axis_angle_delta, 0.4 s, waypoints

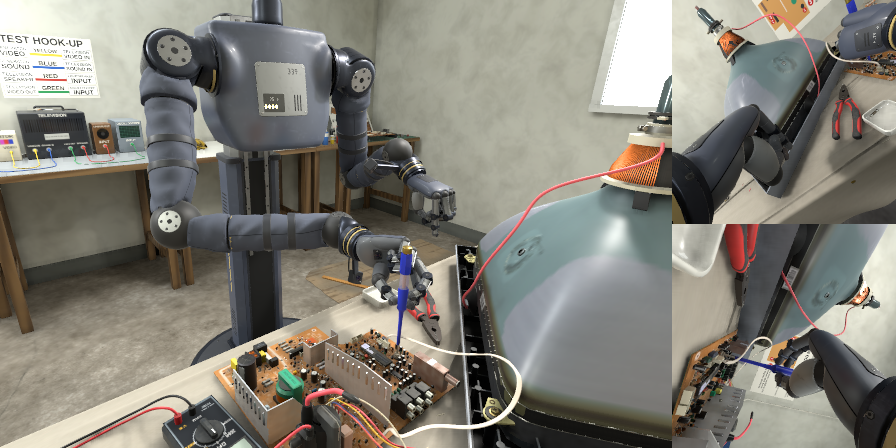R 588 -39 806, 78 -59 -20, 62 76 18, 11, tips 14 36 123, 24 61 125, 6 64 125, -10 43 56, -22 42 51. L 418 222 811, 34 -1 -94, -94 3 -34, 0, tips 21 -44 80, 18 -47 124, 6 -44 75, -10 -40 66, -22 -39 60. Base. Camera 955 -409 1108, -78 53 -34, 55 83 2

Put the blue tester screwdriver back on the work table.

right position: -0.6 -1.1 3.4; rotation: 0.09 0.53 0.84 0.7; gripper: 0.0; thumb: 0.4 1.2 -0.4; index: -0.2 -0.7 -0.2; middle: 0.0 -0.6 -0.2; ring: 0.0 0.0 0.0; little: 0.1 0.0 0.1
left position: 0.1 0.0 0.0; rotation: -0.27 -0.46 -0.84 0.8; gripper: 0.0; thumb: 0.0 0.0 0.0; index: 0.0 0.0 0.0; middle: 0.0 0.1 0.0; ring: 0.0 0.0 0.0; little: 0.0 0.0 0.0
base: 0.0 0.0 0.0
